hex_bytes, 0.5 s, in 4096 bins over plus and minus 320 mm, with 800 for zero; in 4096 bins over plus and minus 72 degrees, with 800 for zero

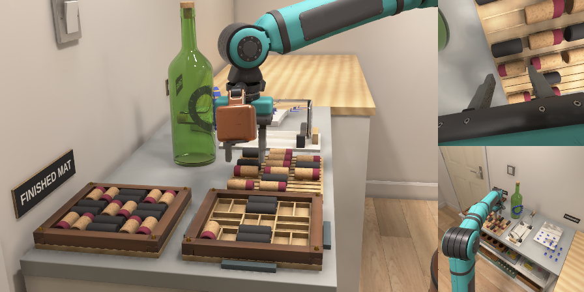R 42 351 982, 0 100 0, 98 0 -19, 57. Camera 405, -1 32 95, 100 3 0

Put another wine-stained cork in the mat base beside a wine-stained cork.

8018008627FE8017E67B7
